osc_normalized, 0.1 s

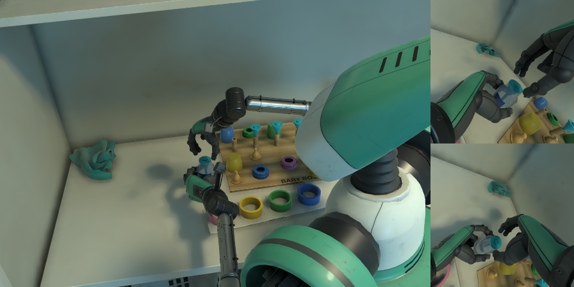R 585 -164 148, 2 -3 -100, 99 11 2, 44, tips 15 17 124, 24 76 125, 6 76 125, -10 40 63, -22 39 57. L 588 -162 72, 40 -85 -33, -90 -43 0, 46, tips 16 -16 124, 23 -76 125, 6 -77 125, -10 -42 56, -22 -42 51. Base. Camera -126 545 883, 56 -60 -57, -76 -65 -6

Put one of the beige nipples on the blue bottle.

[-0.062, -0.109, -0.026, -0.004, -0.002, 0.021, 0.27, 0.000, 0.000, 0.000, 0.000, 0.000, 0.000, 0.000, 0.000, 0.000, 0.000, 0.000, 0.000, 0.000, 0.000, 0.000, 0.003, 0.003, 0.000, -0.004, 0.004, -0.003, 0.36, -0.008, -0.006, -0.002, 0.000, 0.000, 0.000, 0.002, 0.006, 0.004, 0.003, -0.009, -0.004, 0.000, 0.000, 0.000, 0.000, 0.000, 0.000]
